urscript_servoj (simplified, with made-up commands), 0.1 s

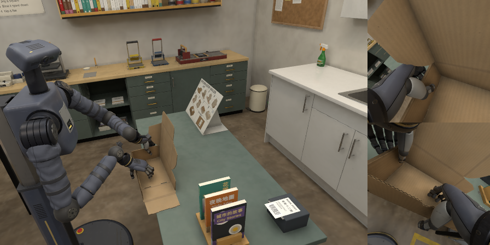R joints -1 14 -39 119 -9 -79 44, 397 -49 818, -3 12 -99, 100 0 -3, 76, tips 15 1 124, 21 91 126, 4 94 123, -12 86 122, -28 88 109. L joints 38 22 -70 106 5 -111 116, 476 103 847, 13 -5 -99, -62 -79 -4, 5, tips 19 -39 123, 21 -66 124, 4 -53 123, -13 -57 122, -27 -59 110. Torso joints 749. Base. Camera 390 -1094 1664, 22 86 -47, 96 -27 -6
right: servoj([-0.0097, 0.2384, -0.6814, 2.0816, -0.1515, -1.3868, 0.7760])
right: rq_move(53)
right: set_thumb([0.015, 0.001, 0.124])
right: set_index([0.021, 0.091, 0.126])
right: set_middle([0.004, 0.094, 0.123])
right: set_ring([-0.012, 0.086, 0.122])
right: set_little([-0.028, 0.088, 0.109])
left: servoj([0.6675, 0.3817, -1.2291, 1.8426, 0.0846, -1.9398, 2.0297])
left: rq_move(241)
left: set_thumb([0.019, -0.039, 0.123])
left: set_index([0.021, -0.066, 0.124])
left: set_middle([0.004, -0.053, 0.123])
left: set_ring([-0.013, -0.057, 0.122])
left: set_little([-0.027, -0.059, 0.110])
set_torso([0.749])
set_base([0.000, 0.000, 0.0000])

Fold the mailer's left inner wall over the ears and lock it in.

right: servoj([-0.0061, 0.2364, -0.6745, 2.0528, -0.1253, -1.3908, 0.7725])
right: rq_move(58)
right: set_thumb([0.015, 0.002, 0.124])
right: set_middle([0.004, 0.090, 0.125])
right: set_ring([-0.013, 0.086, 0.122])
left: servoj([0.6591, 0.3794, -1.2357, 1.8106, 0.0815, -1.9096, 2.0267])
left: rq_move(255)
left: set_thumb([0.014, -0.047, 0.120])
left: set_index([0.021, -0.060, 0.123])
left: set_middle([0.005, -0.052, 0.123])
left: set_little([-0.028, -0.059, 0.110])
set_torso([0.748])
set_base([0.000, 0.000, 0.0001])
